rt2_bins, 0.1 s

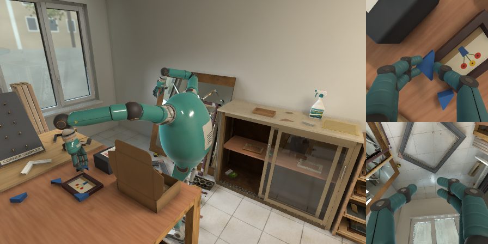R 383 -307 129, 36 -7 -93, 24 97 2, 35, tips 0 -27 146, 12 26 147, -12 26 147. L 175 734 52, -16 -11 -98, -56 83 0, 18, tips 0 18 145, 12 -16 146, -12 -17 146. Base. Camera -608 1313 637, 38 -84 -38, -91 -42 2

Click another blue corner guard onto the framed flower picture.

0 128 128 128 128 128 128 183 128 128 128 128 128 128 128 128 128 128 129 127 128 128 129 249 128 128 128 128 128 128 128 128 128 128 128 128
